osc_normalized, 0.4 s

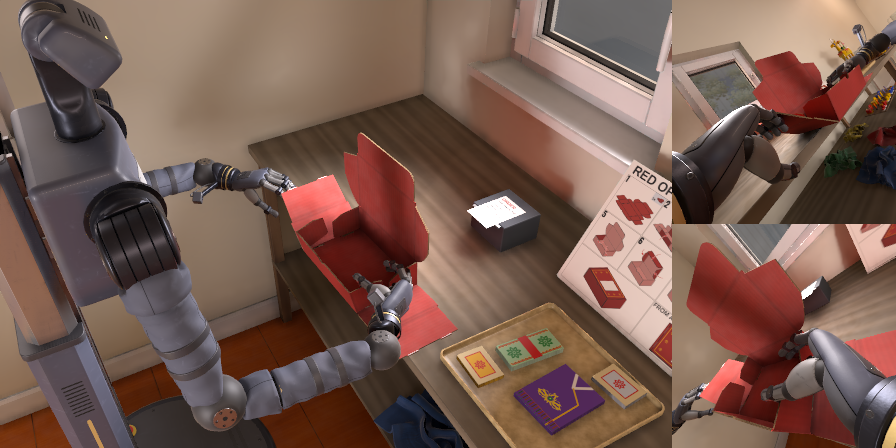R 525 -122 836, -2 99 -16, 100 2 5, 59, tips 22 6 127, 23 78 125, 8 81 125, -10 40 65, -21 39 59. L 453 237 806, 51 -54 -67, -46 49 -75, 54, tips 15 -12 124, 21 -81 125, 4 -81 125, -12 -82 122, -27 -84 109. Base. Camera 24 -1022 1808, 32 71 -63, 89 -45 -5

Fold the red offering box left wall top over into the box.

[0.027, 0.003, -0.008, -0.004, -0.055, 0.009, 0.77, 0.006, 0.117, -0.052, 0.000, -0.021, -0.005, -0.001, -0.026, -0.004, 0.000, -0.001, -0.016, 0.003, 0.000, -0.014, 0.000, 0.000, 0.000, 0.000, 0.000, 0.000, -0.13, 0.000, 0.000, 0.000, 0.000, 0.000, 0.000, 0.000, 0.000, 0.000, 0.000, 0.000, 0.000, 0.000, 0.000, 0.000, 0.000, 0.000, 0.000]
